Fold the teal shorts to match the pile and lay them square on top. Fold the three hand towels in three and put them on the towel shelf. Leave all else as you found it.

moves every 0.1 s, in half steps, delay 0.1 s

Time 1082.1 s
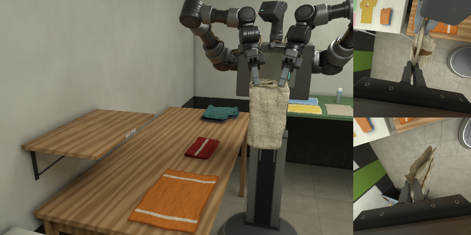C518 R572565535507585448530548583009e513495595 L592565528462585465530547583007e678490540

B572499485
B572499486
B574499485
B572499486
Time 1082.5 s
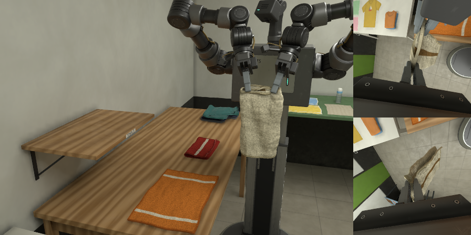C518 R559565512505586449533547582009e500495572 L578565503461586466533547582007e662490510

B571499486
B569499486
B565499487
B560499489
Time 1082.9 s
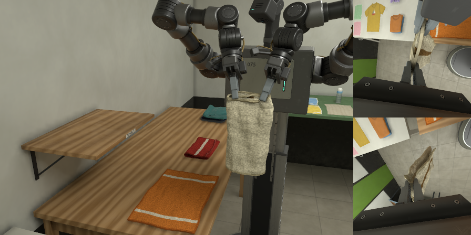C518 R543565487503586448536547581009e487495550 L562565478459586468536547581007e646490481

B555499490
B550499491
B543499492
B535499494
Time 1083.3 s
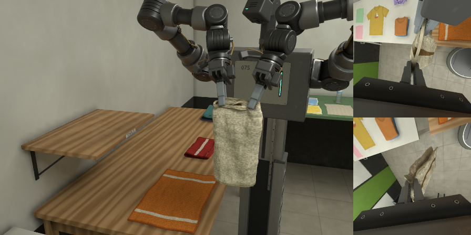C518 R530565470502586448538547580009e476495534 L549565460458586469538547579007e634490461

B527500496
B519500498
B511500499
B504500498
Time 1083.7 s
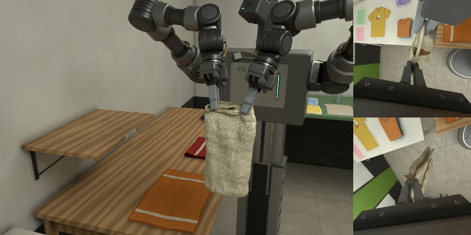C518 R525566462501586448539547579009e472495527 L544565453458586470539547579007e629490453

B500500494
B499500487
B500500479
L496500501 B501500471
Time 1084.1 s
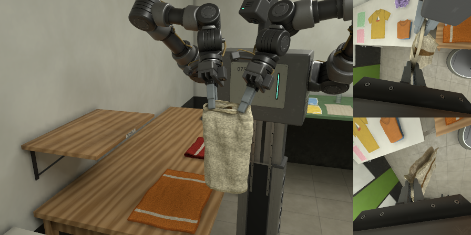C518 R521565466499586448542547577009e471495531 L540565456457585471542547577007e625490451

B501500463
L496502499500502498500 B501500456
R499500502500502500500 L499500502 B501500450
R499498504 B501500444
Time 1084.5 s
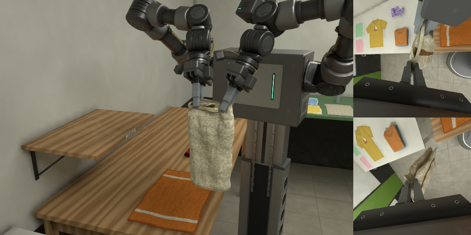C518 R508565476492586449552547571009e467495546 L525565463454586478553547571007e610491448

R499498504498502499500 L501498504 B500500438
B501500432
L499500502 B501500428
R499500502500502500500 B501500424
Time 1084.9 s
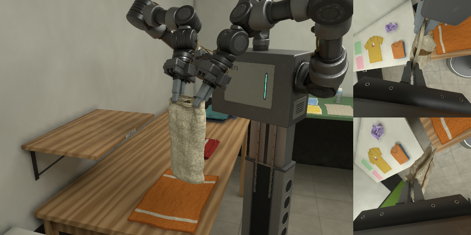C518 R493565491483585451564548560009e465495570 L507565476450586486564547560007e586490446

L498500500500502500500 B501500421
B502500418
L502498501 B502500414
B501500413
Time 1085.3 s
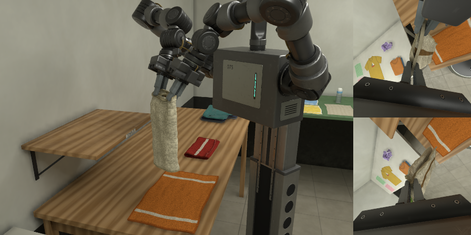C518 R477565516472585456577548543009e469495599 L488565497448586498577547543007e557491450

B501500413
B501500414
B502500413
B502500416
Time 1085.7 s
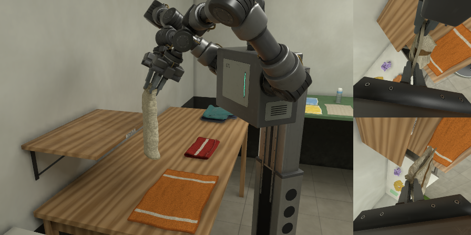C518 R468565546462585465585548522009e480495628 L473565525450586511585547522007e528491462

B502500417
B501500420
B501500423
B501500428
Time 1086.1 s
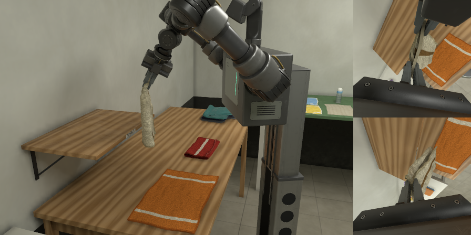C518 R466565575454585475588547502009e497495652 L466565554454586523588547502007e505491479

B501500433
B501500437
B501500444
B501500450
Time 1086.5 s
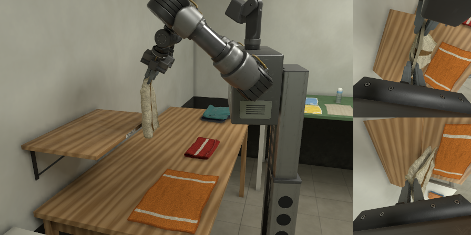C518 R469565597450585484587548485009e514495667 L465565577459586531587547485007e490491496

R500500498 B501500456
L501500498 B501500463
R500498498 B501500470
L499500496 B500500478
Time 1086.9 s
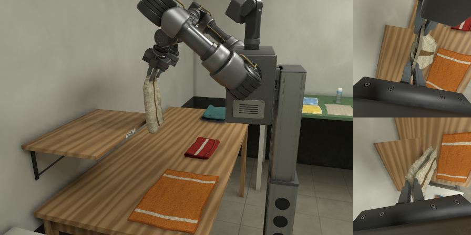C518 R473565611449585489585548476009e526495675 L467565590463586535585547476007e482491507

B500500486
R499500496 L501498496 B500500494
L501498496500500500500
hold
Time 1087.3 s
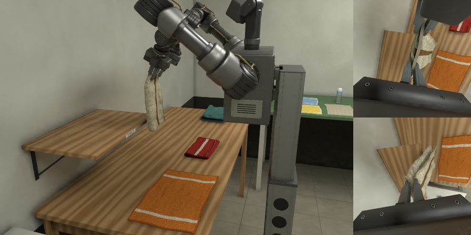C518 R474565613449585491584548474009e528495676 L468565593463586536584547474007e480491510

hold
hold
hold
hold
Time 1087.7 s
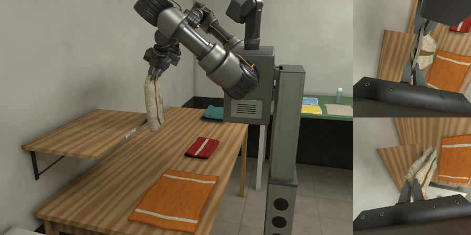C518 R474565613449585491584548474009e528495676 L467565593463586536584547474007e480491509

hold
hold
hold
hold
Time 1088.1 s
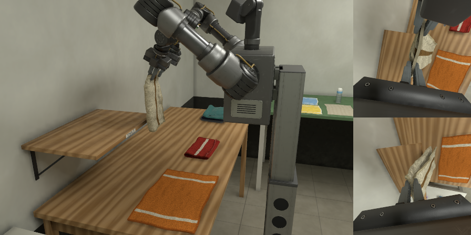C518 R474565613449585491584548474009e528495676 L467565593463586536584547474007e480491509

hold
hold
hold
hold
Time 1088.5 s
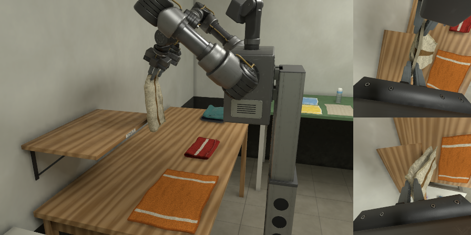C518 R474565613449585491584548474009e528495676 L467565593463586536584547474007e480491509

hold
hold
hold
hold
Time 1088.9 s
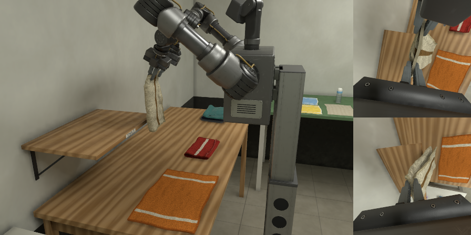C518 R474565613449585491584548474009e528495676 L467565593463586536584547474007e480491510

hold
hold
hold
hold
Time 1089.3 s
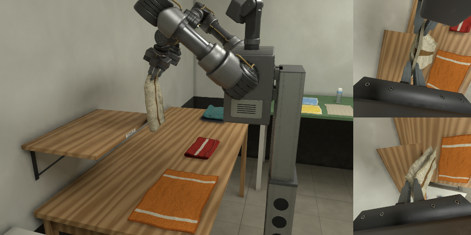C518 R474565613449585491584548474009e528495676 L467565593463586536584547474007e480491510

hold
hold
hold
R486502503500502500500 L486502502500502500500
R474506504 L472506505
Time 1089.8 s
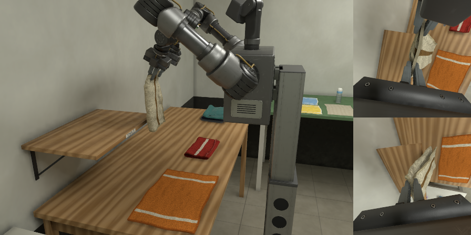C518 R473565613449585491584548473009e528495676 L467565593463586537584547474007e480491509

R465508507500504500500 L463510507500504500500
R463510507 L461510508500504500500
R465508509500504500500 L463510507500504500500
R467508508 L465508507500504500500
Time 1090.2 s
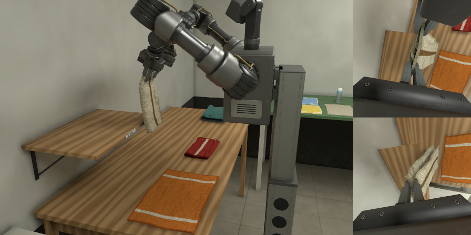C518 R465567615449586492584547472009e525498675 L458567595465586537584547472007e477495509

R468510510 L467510508
R464514513 L466514511
R462518514 L462518514500500502500
R462518514 L460520514
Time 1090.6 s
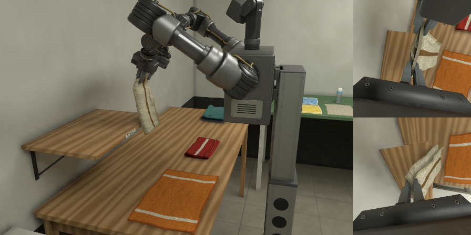C518 R459570617449586492583547472009e522502675 L452570597465586538584547471007e474499510

R462518514499502502500 L462518512e490514511
R464516513 L464516511500502502500e492512510
R466518513 L466516511
R464518513500500502500 L466518511
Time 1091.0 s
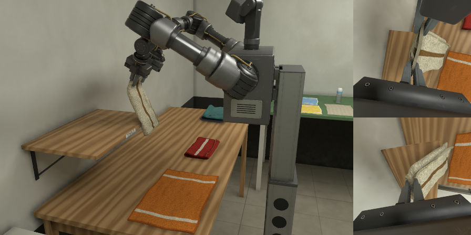C518 R451574620448585492583548471009e519506676 L444574599464585538583548471007e472502513

R462522514e486516495 L464524511500500502500
R462528514 L462528514
R464532513 L462530514
R464532513 L462532514
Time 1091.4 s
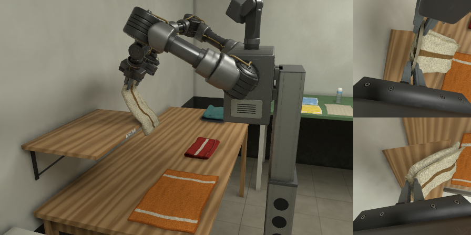C518 R442580623448585492583548472009e516511675 L435580602464585538583548471007e469508516

R464530513 L464530511
R464530513 L464530511
R464532513 L464532511
R464532513 L464532513
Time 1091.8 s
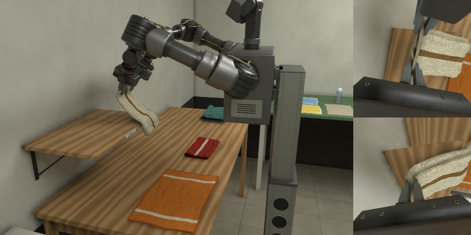C518 R436586625448585492583548472009e513517675 L429586605464585539583548471007e466513519

R464532513 L464532511
R464530513 L464530511
R464530513 L466530513
R464532513500502500500 L466532513e496522526
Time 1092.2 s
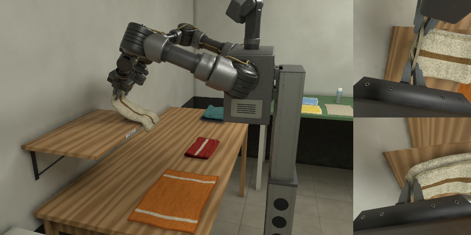C518 R427593628448585492583548472009e509522673 L420593608464585538583548471007e464519523

R466530513 L464532511498500500500
R466530511e485520483 L464530511
R464530513 L466530513500500498500
R464532513500500498500 L466532511
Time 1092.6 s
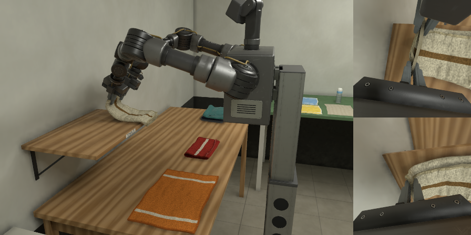C518 R421599630448585492583548471009e506527670 L414599610464585538583547471007e463524529

R466532513 L466532511
R464532513 L464532511500502500500
R468532510 L468530510
R470528512 L469530510
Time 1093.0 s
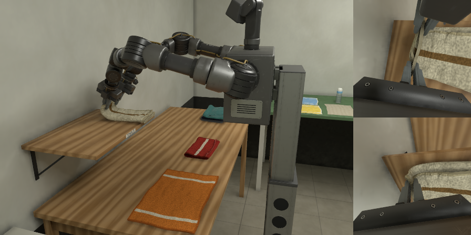C518 R413605632449586492584547471009e503533665 L407606612465586538584547471007e463531534

R474528511 L471528509
R474526511 L475526508
R483518506 L483516506
hold
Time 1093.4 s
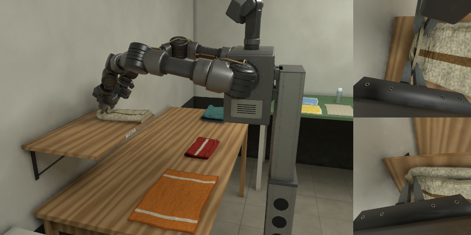C518 R408611634449586492584547471009e501538662 L402611614465586538583547471007e463537539

hold
hold
hold
hold
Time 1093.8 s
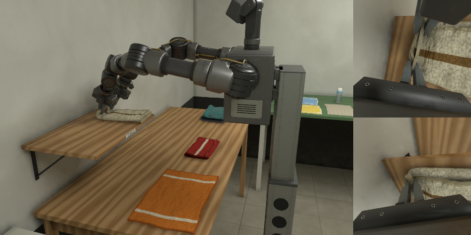C518 R409611634449586492583547471009e501538662 L402611614465586538583547471007e463537539

R498500500
R498500500
hold
hold
